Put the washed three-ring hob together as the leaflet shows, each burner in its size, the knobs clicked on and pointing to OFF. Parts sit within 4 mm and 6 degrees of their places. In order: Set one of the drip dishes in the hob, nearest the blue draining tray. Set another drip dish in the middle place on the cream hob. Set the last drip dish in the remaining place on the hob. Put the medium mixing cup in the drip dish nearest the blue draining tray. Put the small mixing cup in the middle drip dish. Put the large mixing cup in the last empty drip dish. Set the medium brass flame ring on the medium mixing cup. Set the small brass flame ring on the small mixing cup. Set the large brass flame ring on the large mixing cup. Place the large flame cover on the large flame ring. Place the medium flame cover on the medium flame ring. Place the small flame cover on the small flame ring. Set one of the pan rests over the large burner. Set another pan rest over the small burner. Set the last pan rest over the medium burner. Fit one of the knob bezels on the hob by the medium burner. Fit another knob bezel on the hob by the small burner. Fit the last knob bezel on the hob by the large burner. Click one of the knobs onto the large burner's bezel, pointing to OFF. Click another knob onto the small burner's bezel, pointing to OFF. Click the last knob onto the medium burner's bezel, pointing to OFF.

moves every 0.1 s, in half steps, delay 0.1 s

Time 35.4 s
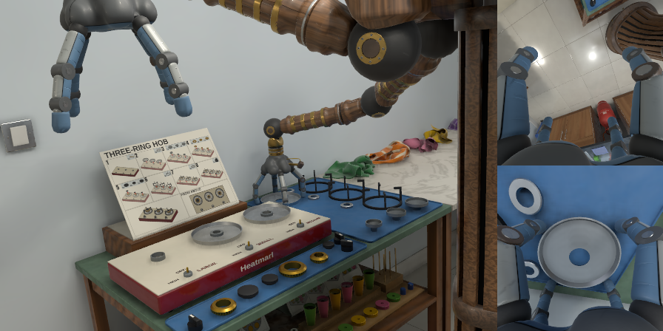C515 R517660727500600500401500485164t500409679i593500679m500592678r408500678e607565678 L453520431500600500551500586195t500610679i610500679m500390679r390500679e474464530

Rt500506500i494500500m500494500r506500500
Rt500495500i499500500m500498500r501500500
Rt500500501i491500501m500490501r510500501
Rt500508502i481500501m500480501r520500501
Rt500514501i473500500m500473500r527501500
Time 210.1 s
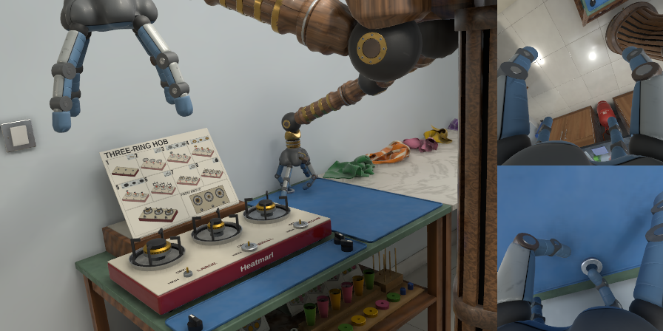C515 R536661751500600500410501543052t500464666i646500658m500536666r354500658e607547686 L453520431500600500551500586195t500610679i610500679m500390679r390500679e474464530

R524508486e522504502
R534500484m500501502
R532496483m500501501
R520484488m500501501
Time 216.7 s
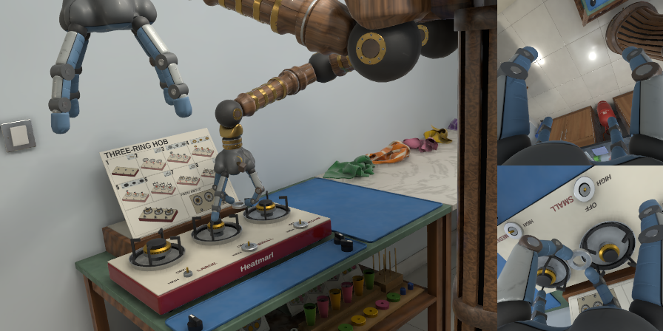C515 R480624611500600501414500551038t500468663i632500668m500527663r368500668e561530672 L453521430500600500551500586195t500610679i610500679m500390679r390500679e474464530

R451498403e425516431
R451500403e426512426
R451504403e430512422
R449508404e433514417
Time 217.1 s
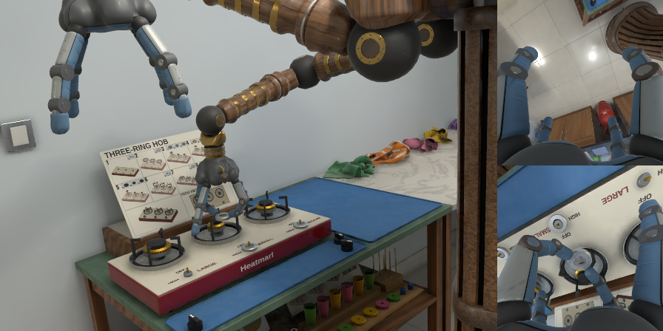C515 R468625589501600501414500551038t500468663i632500668m500527663r368500668e544532657 L453521430500600500551500586195t500610679i610500679m500390679r390500679e474464530

R451514405e439516414
R452524407e443518409
R452528407
R454534411
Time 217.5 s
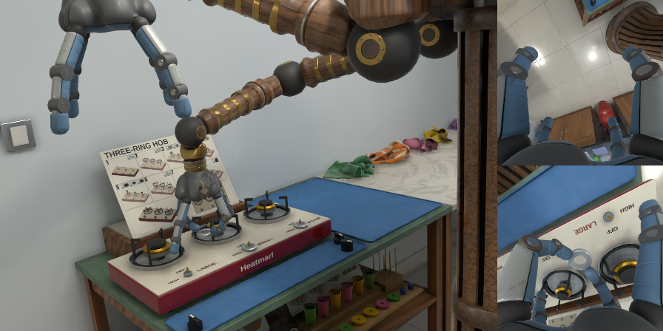C515 R457628568501600501414501551038t500468663i632500668m500527663r368500668e530535638 L453521430500600500551500586195t500610679i610500679m500390679r390500679e474464530

R456538418
R470542442e474522422
R485542467
R495526488
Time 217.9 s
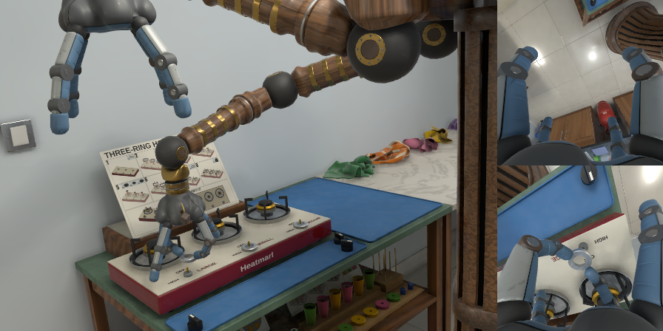C515 R447637550501600501414501551038t500468663i632500668m500527663r368500668e522541618 L453521430500600500551500586195t500610679i610500679m500390679r390500679e474464531

hold
R502498504
hold
hold
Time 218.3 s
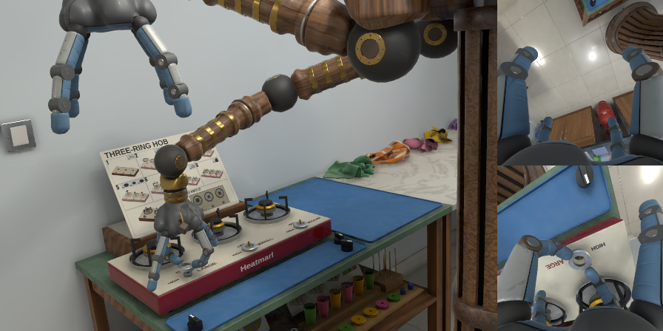C515 R446641548500600500414500551038t500468663i632500668m500527663r368500668e521542616 L453521431500600500551500586195t500610679i610500679m500390679r390500679e474464531

hold
hold
hold
hold
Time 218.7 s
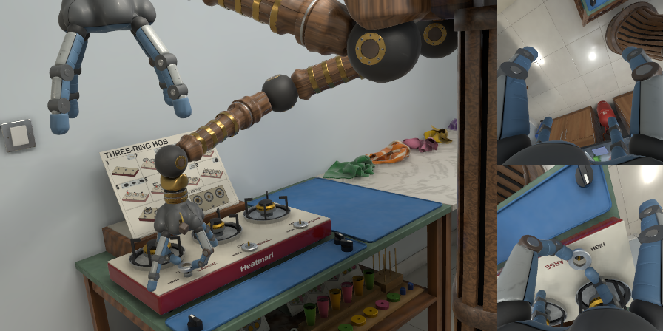C515 R446641548500600500414500551038t500468663i632500668m500527663r368500668e521542616 L453521430500600500551500586195t500610679i610500679m500390679r390500679e474464531

hold
R504498501
R505498504
R505498504
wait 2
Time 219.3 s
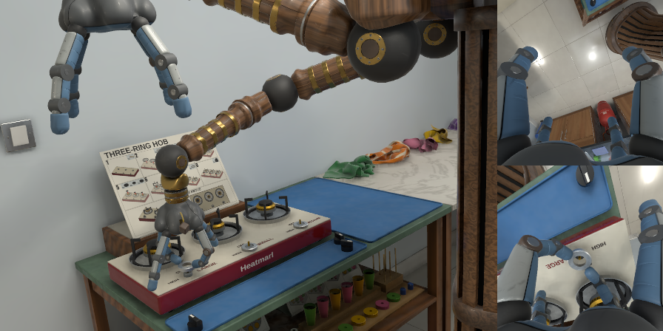C515 R446641549500600500414500551038t500468663i632500668m500527663r368500668e522542616 L453521430500600500551500586195t500610679i610500679m500390679r390500679e474464531

hold
R503502503
R503506503
R503514503
R504522501
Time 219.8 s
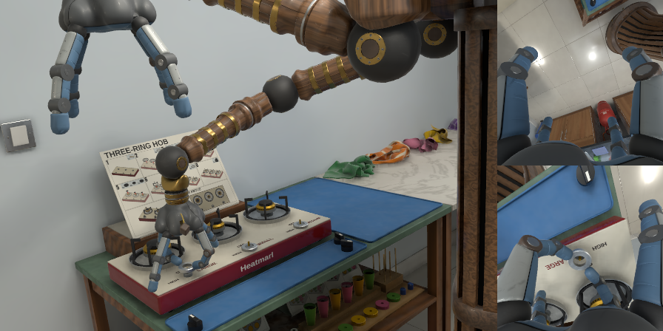C515 R446642549500600500414500551038t500468663i632500668m500527663r368500668e522543616 L453521430500600500551500586195t500610679i610500679m500390679r390500679e474464531

R504522501
R503516500
R502506501
hold
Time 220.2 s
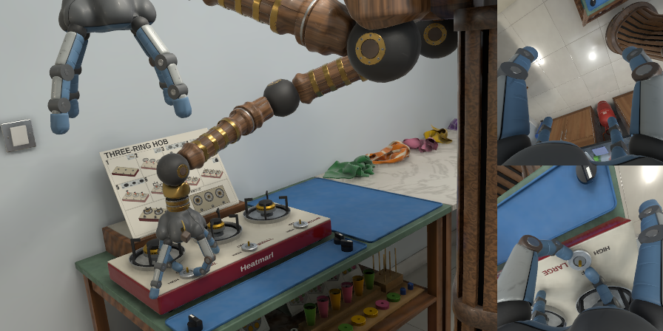C515 R446646549500600500414500551038t500468663i632500668m500527663r368500668e522546615 L453521430500600500551500586195t500610679i610500679m500390679r390500679e474464531

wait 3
R504498501t500501500m500498499
R504496501t500501500m500499500
Rt500499500m500501500
Rt500498500m500502500
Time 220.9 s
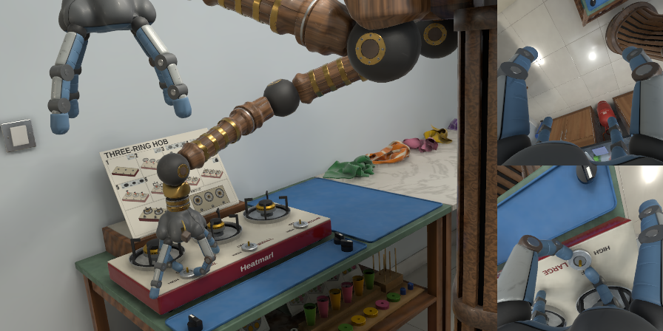C515 R447646549500600500414500551038t500468663i632500668m500527663r368500668e522546615 L453521430500600500551500586195t500610679i610500679m500390679r390500679e474464531

Rt500497501m500503500
R503494500t500495505i506500496m500510504r494500496
R503474500t500495505i510500493r490500493
R502450501t500499501i511500492m500507503r490500493e491470505
R502430501t500501498i508500493r491500493
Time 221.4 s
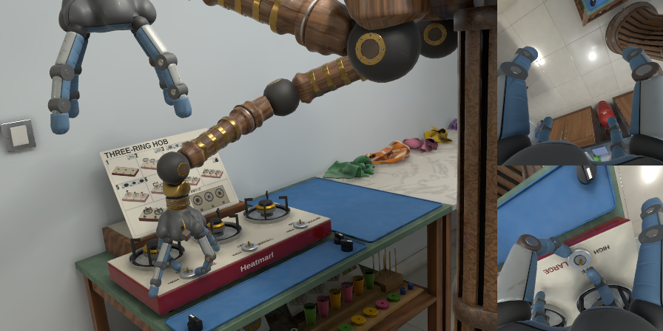C515 R447644549500600500414500551051t500463667i637500665m500534666r364500665e522545616 L453521430500600500551500586195t500610679i610500679m500390679r390500679e474464531

R503422500
R503430500i504500496
R503448500t500499501i503500497r498500498
R502472501i503500497
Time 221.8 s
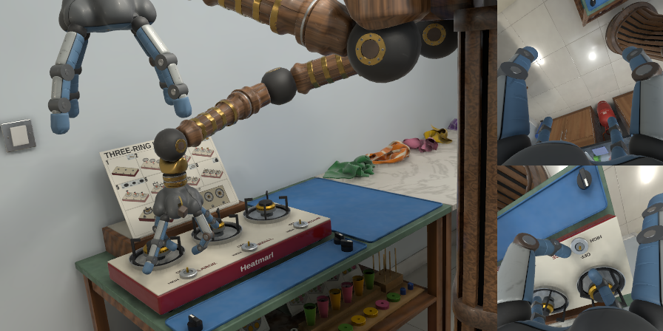C515 R446629549499600500414499551053t500464665i641500662m500537667r355500659e521537620 L453521430500600500551500586195t500610679i610500679m500390679r390500679e474464531

R502490501i503500497
Ri503500497
Ri503500497
Ri506500494
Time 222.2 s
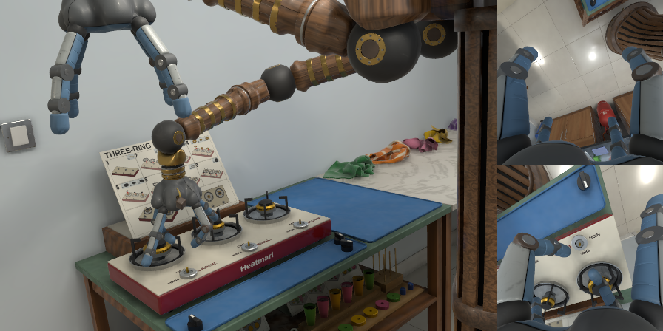C515 R446626549500600500414500551053t500463667i639500664m500537667r354500657e521535620 L453521430500600500551500586195t500610679i610500679m500390679r390500679e474464531

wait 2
Rt500497503i505500496m500503502r502500502
Rt500481511i496500503m500519511r510500508
Rt500458515i483500511m500545515r523500516
Rt500439510i473500515m500563510r531500518
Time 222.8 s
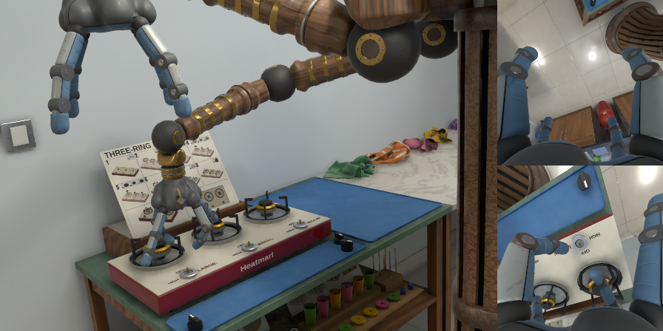C515 R446626549500600500414500551074t500453674i639500664m500547674r359500662e521535620 L453521430500600500551500586195t500610679i610500679m500390679r390500679e474464531

Rt500446501i474500513r527500514
Rm500533496
Rt500487497
Rm500507498
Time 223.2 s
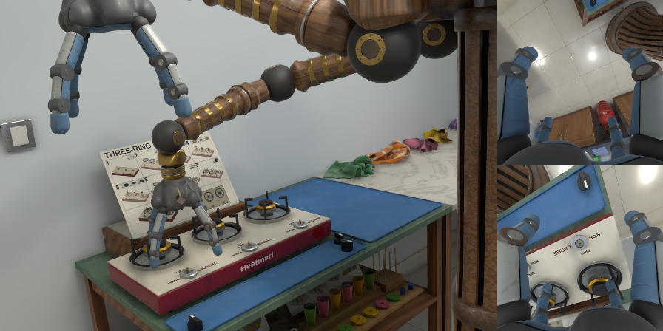C515 R446626549500600500414500551193t500392679i611500678m500605680r389500678e521535620 L453521430500600500551500586195t500610679i610500679m500390679r390500679e474464531

hold
hold
hold
R504496498t500507500i494500500m500494500r506500500
R504492498500498500500t500512500i488500500m500488500r512500500
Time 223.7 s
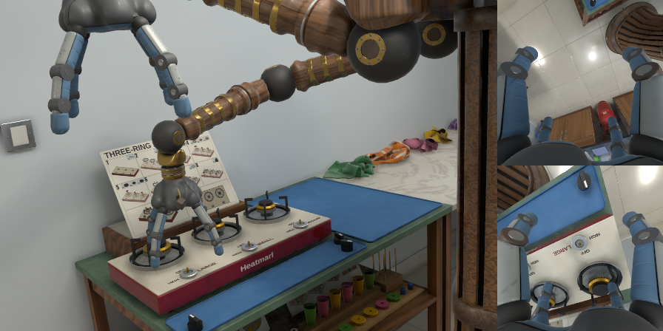C515 R446626549500600500414500551195t500390679i610500679m500609679r390500678e521535620 L453521430500600500551500586195t500610679i610500679m500390679r390500679e474464531

R504492495t500512500i488500500m500488500r512500500e495492491
R504494495500498500500t500509500i489500500m500489500r512500500
R504496493500498500500t500505500i489500500m500489500r512500500
R505498491500496500500t500505500i489500500m500489500r512500500
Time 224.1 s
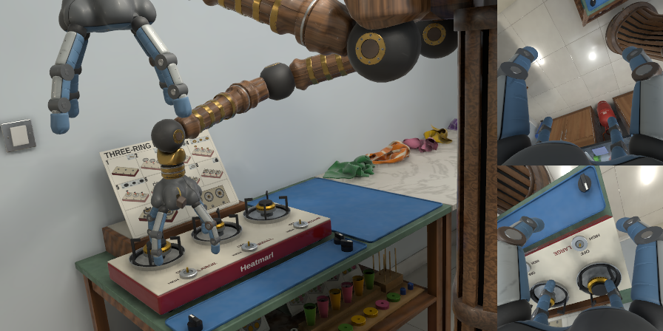C515 R446624548500600500413500550173t500404679i597500679m500596679r403500679e520534619 L453521430500600500551500586195t500610679i610500679m500390679r390500679e474464531

R506500489500496500500t500505500i489500500m500489500r512500500
R506502487500496500500t500507500i489500500m500489500r512500500
R507504485500494500500t500508500i489500500m500488500r512500500
R507504485500494500500t500508500i489500500m500488500r512500500
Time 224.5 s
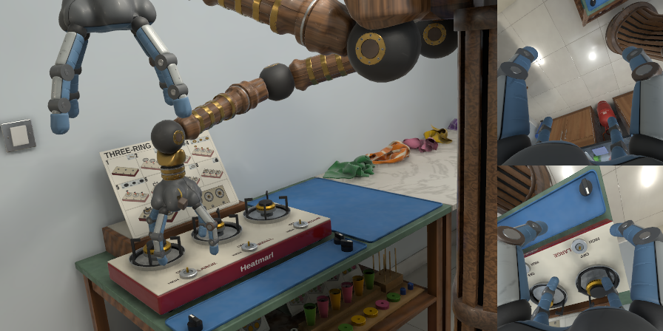C515 R447625545500600500412500547153t500410679i584500679m500583679r418500679e520534618 L453521430500600500551500586195t500610679i610500679m500390679r390500679e474464531

R505506484500494500500t500509500i489500500m500488500r512500500
R505508481499494502500t500509500i488500500m500488500r512500500
R506508479499494502500t500509500i488500500m500488500r512500500
R508508481500492500500t500509500i488500500m500488500r512500500
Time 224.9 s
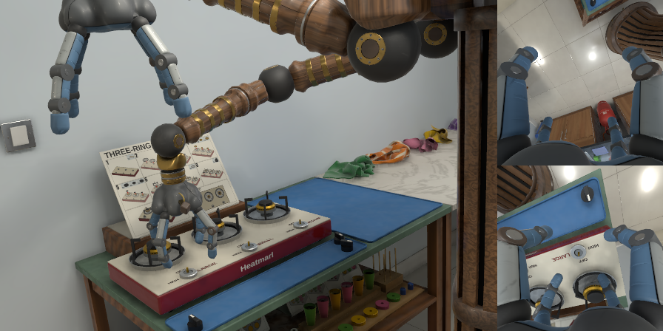C515 R448627542500600500410500543128t500421679i570500679m500569679r432500679e519535615 L453521430500600500551500586195t500610679i610500679m500390679r390500679e474464531

R508510478500492500500t500509500i488500500m500488500r512500500
R508510478500494500500t500511500i488500500m500488500r512500500
R508508478500492500500t500512500i487500500m500488500r512500500
R508508478500492500500t500512500i487500500m500488500r512500500
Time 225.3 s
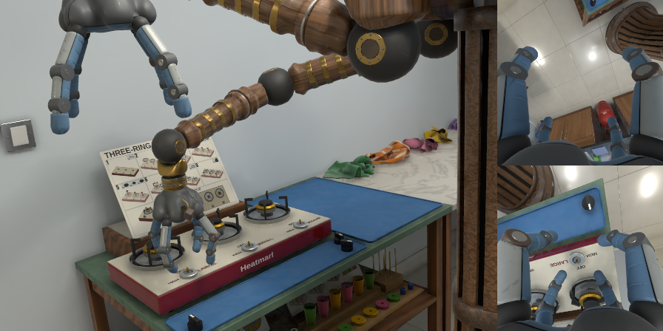C515 R449629537501600500408500538102t500433679i556500679m500555679r446500679e519537611 L453521430500600500551500586195t500610679i610500679m500390679r390500679e474464531

R506508479499494502500t500513500i487500500m500487500r512500500e494500479
R506508479499492502500t500513500i487500500m500487500r512500500
R508508478500492500500t500513500i487500500m500488500r511500500
R508510478500492500500t500513500i494500500m500494500r505500500
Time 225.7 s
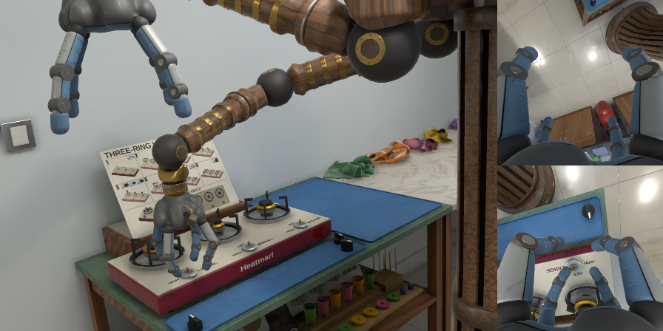C515 R449631532500600500405500532072t500449679i541500679m500540679r460500679e518537608 L453521430500600500551500586195t500610679i610500679m500390679r390500679e474464531

R505508478499492502500t500513500i495500500m500495500r505500500
R506508477499492502500t500502499i496500499m500497499r503500499
R508510478500494500500t500504498i490500497m500491497r510500497
R509510479500494500500t500505500i499500500m500499500r501500500
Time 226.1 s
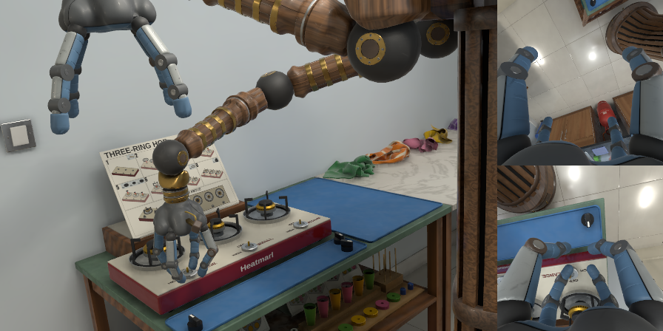C515 R450634527500600500404500526050t500463679i533500679m500533679r467500679e517539604 L453521430500600500551500586195t500610679i610500679m500390679r390500679e474464531

R508508478500492500500t500506499i495500498m500495498r504500498
R508508478500492500500t500508497i491500496m500491496r508500496
R506510479499492502500t500501500i503500501m500503501r497500501
R508510478499492502500
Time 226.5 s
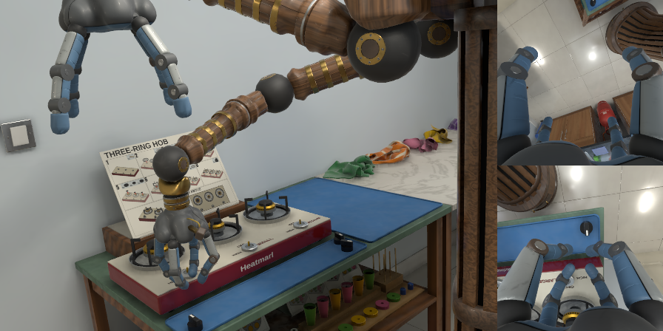C515 R451636522501600500402501521038t500468677i527500677m500527677r473500676e517540599 L453521430500600500551500586195t500610679i610500679m500390679r390500679e474464531

R508508478500494500500i508500503
R506508479500494500500
R505510481500494500500
R507510482500494500500
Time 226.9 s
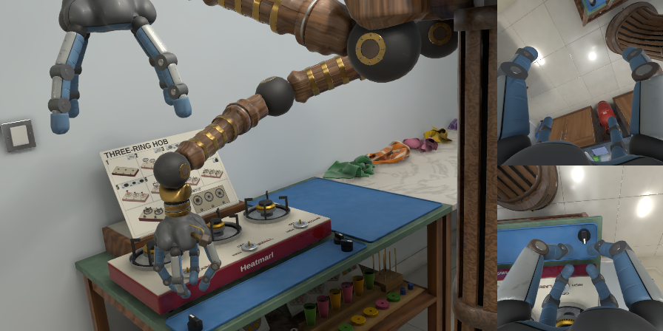C515 R452639517501600500401501516044t500468679i532500679m500532679r468500679e517542595 L453521430500600500551500586195t500610679i610500679m500390679r390500679e474464531

R506512487500494503500
R506514489500494503500e498506480
R506516489500496500500e499504479
R505514491
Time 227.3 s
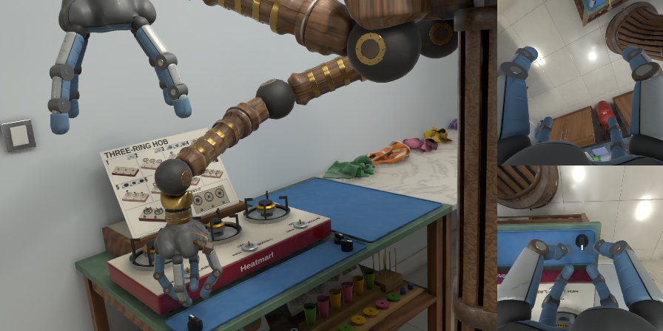C515 R453642514500600500401500511044t500468679i532500679m500532679r468500679e517543592 L453521430500600500551500586195t500610679i610500679m500390679r390500679e474464531

R505514494500498500500
R504514498
R503514500
R503512500
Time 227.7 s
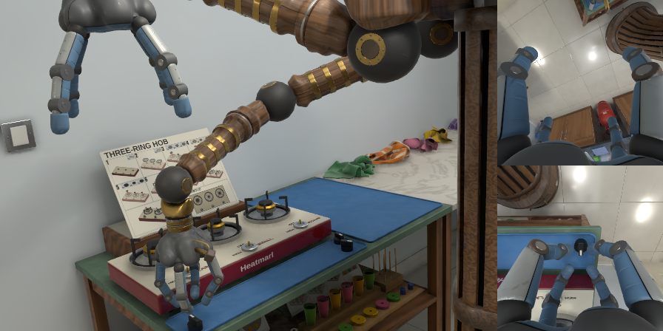C515 R453646512501600500400501510044t500468679i532500679m500532679r468500679e517545589 L453521430500600500551500586195t500610679i610500679m500390679r390500679e475464531

R503508500
R503508500
R503506500
R503504500
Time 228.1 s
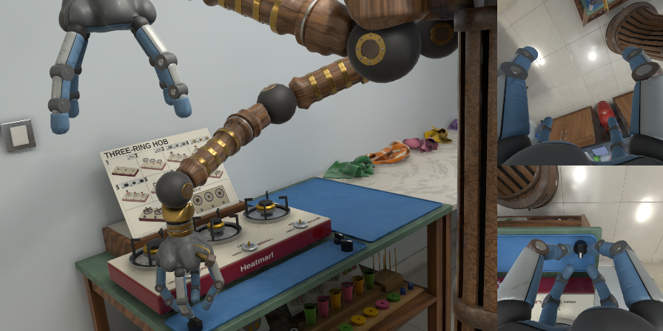C515 R453649512501600500400501510044t500468679i532500679m500532679r468500679e517546588 L453521430500600500551500586195t500610679i610500679m500390679r390500679e475464531

R504502501
R504500501
hold
hold
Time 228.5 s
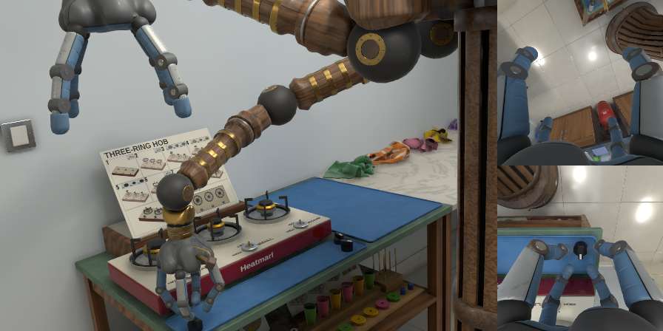C515 R453650512501600500400501510044t500468679i532500679m500532679r468500679e517547588 L453521430500600500551500586195t500610679i610500679m500390679r390500679e475464531

R502518501
R502538501499500502500
R504544501
R502536501t500502500i497500500m500497500r502500500e507516482
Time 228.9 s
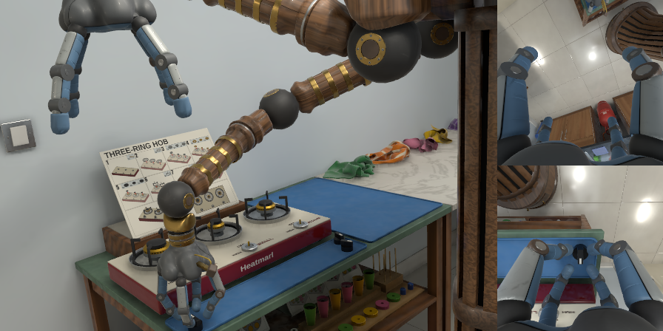C515 R453655512501600500400501510044t500468679i532500679m500532679r468500679e518550586 L453521430500600500551500586195t500610679i610500679m500390679r390500679e475464531

R502522501t500508500i491500500m500491500r508500500
R503506500t500511500i488500500m500488500r512500500
Rt500512500i488500500m500488500r512500500
Rt500503498i494500496m500493496r506500497
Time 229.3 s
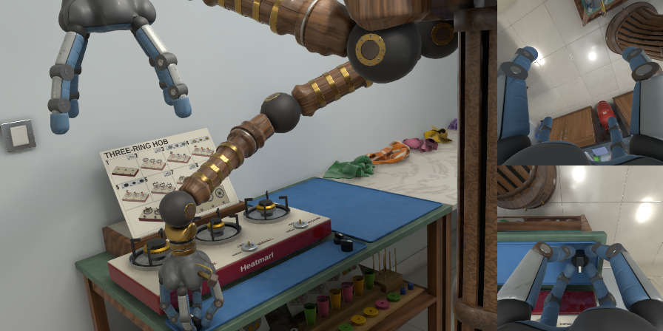C515 R453660512500600500400500510031t500475679i525500680m500525680r474500680e519552584 L453521430500600500551500586195t500610679i610500679m500390679r390500679e475464531

Rt500511492i481500488m500480487r519500488
Rt500520486i469500478m500468477r531500478
Rt500523485i467500477m500467477r533501477
Rm500468479r532501479
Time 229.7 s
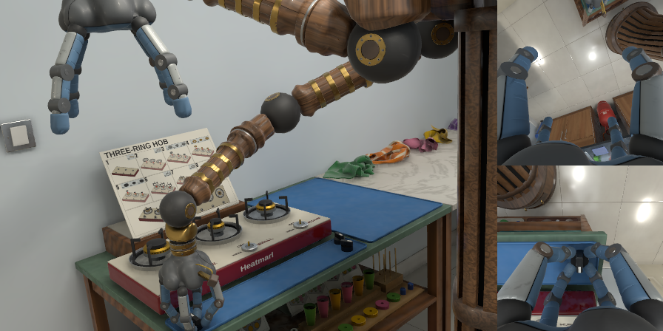C515 R453660512500600500400500510028t500475678i524499678m500523678r476499678e519552584 L453521430500600500551500586195t500610679i610500679m500390679r390500679e475464531

Rt500522487i468501479
hold
R502494504
R500474513
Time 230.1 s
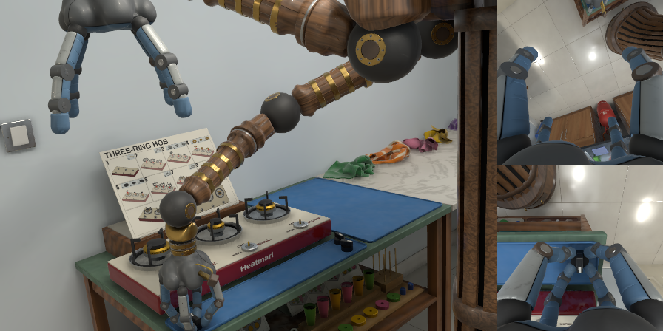C515 R453660512500600500400500510028t500476677i523500678m500523678r476500678e519552584 L453521430500600500551500586195t500610679i610500679m500390679r390500679e475464531

R498452527
R494436552
R490430575e495462569
R487428588e499458574
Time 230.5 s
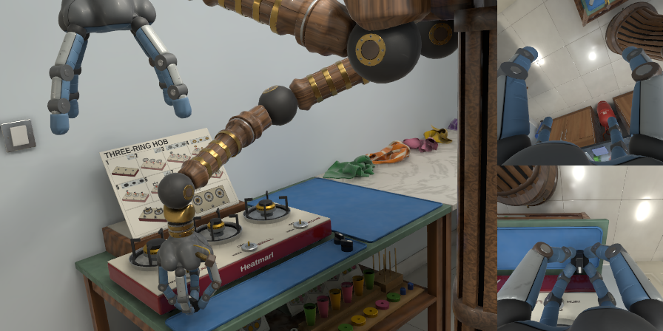C515 R451649520499600500400500510028t500476678i523500678m500523678r476500678e518548593 L453521430500600500551500586195t500610679i610500679m500390679r390500679e475464531

R486432589e503464569
R486442589e506472565
R486456589e510478557
R491482570e511490540
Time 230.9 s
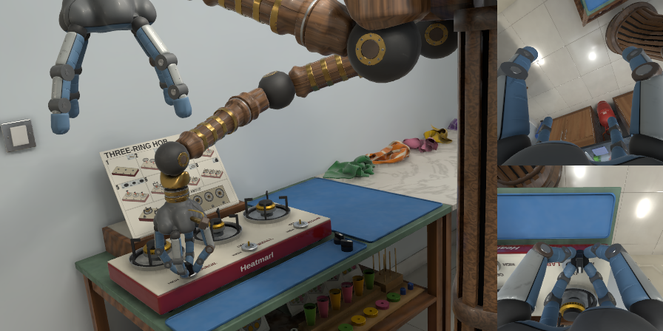C515 R448635539499600499400499510028t500476677i523500678m500523678r476500678e519539611 L453521430500600500551500586195t500610679i610500679m500390679r390500679e474464531

R495504547
R498510522
R499502507
hold
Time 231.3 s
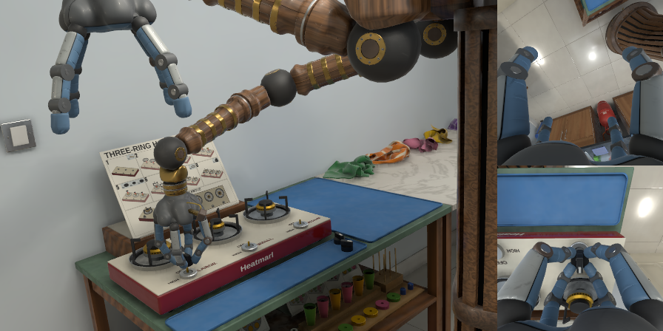C515 R446636548500600499400500510028t500476677i523500678m500523678r476500678e521538617 L453521430500600500551500586195t500610679i610500679m500390679r390500679e474464531

hold
hold
R505502504
R505506504
R504508501
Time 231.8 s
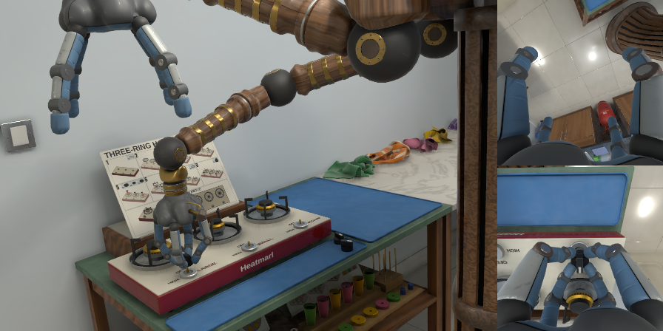C515 R446636548500600500400500510028t500476677i523500678m500523678r476500678e521539617 L453521430500600500551500586195t500610679i610500679m500390679r390500679e474464531

R503510500
R503510500
R503508500
R504504501
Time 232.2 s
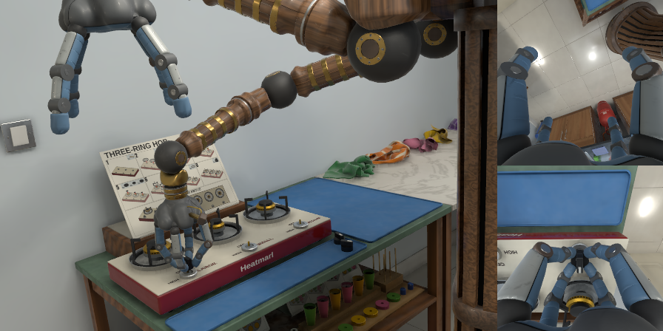C515 R446638548500600500400500510028t500476677i523500678m500523678r476500678e521540617 L453521430500600500551500586195t500610679i610500679m500390679r390500679e474464531

hold
hold
R503498500
hold
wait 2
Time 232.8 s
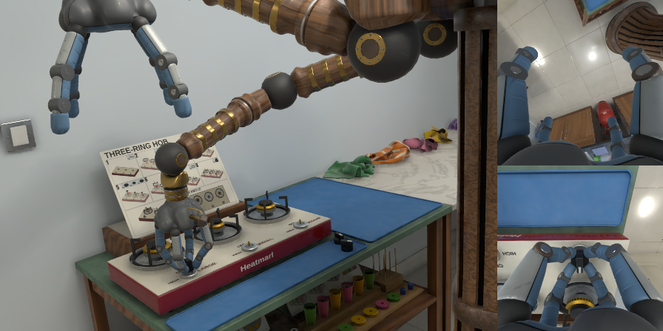C515 R447639548500600500400500510028t500476677i523500678m500523678r476500678e521541617 L453521430500600500551500586195t500610679i610500679m500390679r390500679e474464531

R503504500
R503512500
R503516500
R502516501
R502522501
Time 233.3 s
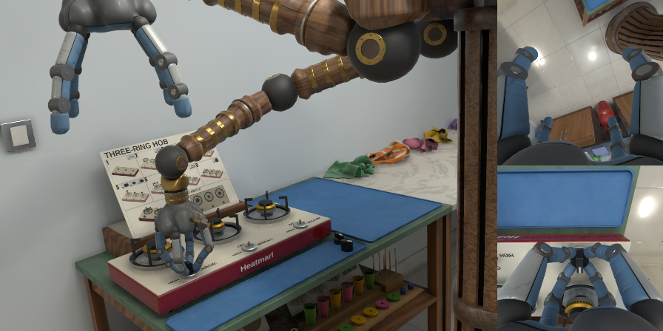C515 R446641548500600500400500510028t500476677i523500678m500523678r476500678e521542616 L453521430500600500551500586195t500610679i610500679m500390679r390500679e474464531

R502528501
hold
R503524503
R503512503
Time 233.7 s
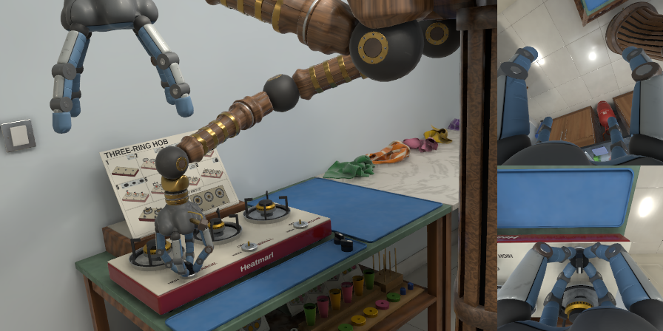C515 R446642548500600500400500510027t500476677i523499678m500523677r476499677e521543615 L454521430500600500551500586195t500610679i610500679m500390679r390500679e474464531

R503500503e498498499
R503496503e497492500
R503492503
hold
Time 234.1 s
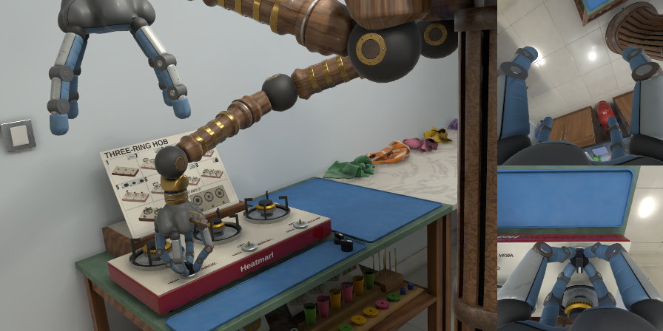C515 R446641548501600500400501510028t500475678i523499678m500523678r476499677e521542616 L453521430500600500551500586195t500610679i610500679m500390679r390500679e474465531

R502492501
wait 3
R502494501t500511494i482500491m500483491r517500491
R502498501t500501500i499500500m500499500r501500500
Rt500499500i501500500m500501500r499500500
